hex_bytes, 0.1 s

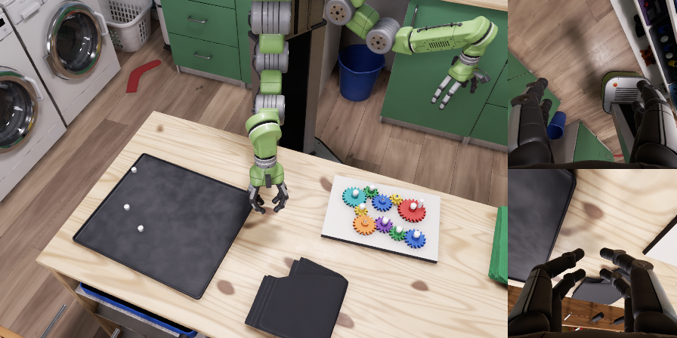R 1 1038 699, 3 97 -25, 99 -1 10, 22, tips 18 -19 146, 18 19 146, -18 19 147, -18 -19 147. L 654 1051 1150, 0 100 0, -85 0 -52, 126, tips 18 74 147, 18 -74 147, -18 -74 147, -18 74 147. Base. Camera 1148, -3 78 62, 100 4 0

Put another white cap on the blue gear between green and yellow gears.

7FB6D47F8838804898D368008008008008008008008008008008008008008047FE800800800000800800800800800800800800800800800800800800800
